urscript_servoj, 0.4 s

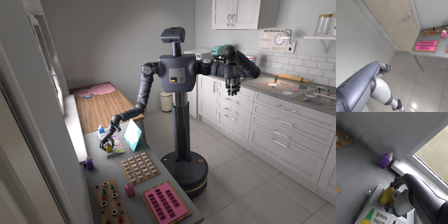R joints 6 16 18 92 -9 -73 40, 484 -497 63, 0 0 -100, 56 -83 0, 37, tips 15 18 125, 24 70 126, 6 70 125, -10 43 56, -22 42 51. L joints 71 71 -36 122 76 -97 42, 465 324 474, 0 0 -100, -100 0 0, 96, tips 15 12 123, 21 -106 124, 4 -106 125, -13 -107 122, -28 -104 102. Torso joints 802. Base. Camera 1537 117 860, -89 -13 -44, -11 99 -7
servoj([0.1002, 0.2873, 0.3115, 1.6027, -0.1613, -1.2755, 0.6960]) # right
rq_move(157) # right
set_thumb([0.015, 0.018, 0.125]) # right
set_index([0.024, 0.070, 0.126]) # right
set_middle([0.006, 0.070, 0.125]) # right
set_ring([-0.010, 0.043, 0.056]) # right
set_little([-0.022, 0.042, 0.051]) # right
servoj([1.2307, 1.2310, -0.6359, 2.1303, 1.3186, -1.6999, 0.7396]) # left
rq_move(0) # left
set_thumb([0.015, 0.012, 0.123]) # left
set_index([0.021, -0.106, 0.124]) # left
set_middle([0.004, -0.106, 0.125]) # left
set_ring([-0.013, -0.107, 0.122]) # left
set_little([-0.028, -0.104, 0.102]) # left
set_torso([0.802])
set_base([0.000, 0.000, 0.0000])

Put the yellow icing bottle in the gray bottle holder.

servoj([0.1018, 0.2883, 0.3126, 1.6106, -0.1615, -1.2858, 0.6945]) # right
rq_move(136) # right
set_thumb([0.015, 0.013, 0.125]) # right
set_index([0.024, 0.075, 0.126]) # right
set_middle([0.007, 0.075, 0.126]) # right
set_base([0.000, 0.000, -0.0001])
